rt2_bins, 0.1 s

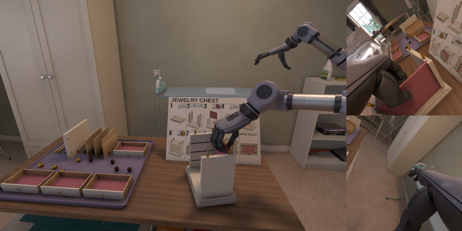R 447 -300 1189, 10 -6 -99, 99 8 10, 96, tips 15 -37 107, 29 132 104, 5 133 105, -19 133 102, -45 125 81. L 404 315 987, 6 1 -100, -79 -60 -5, 15, tips 15 -32 124, 22 -63 125, 5 -62 125, -12 -61 121, -31 -60 109. Base. Camera 133 887 1329, 62 -70 -35, -75 -66 -2

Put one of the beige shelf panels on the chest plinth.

0 128 128 128 128 128 128 0 128 128 128 128 128 128 128 128 128 128 128 128 128 128 128 128 128 135 128 128 128 213 128 128 128 128 128 128 128 128 128 128 128 128 128 128 128 128 128 128
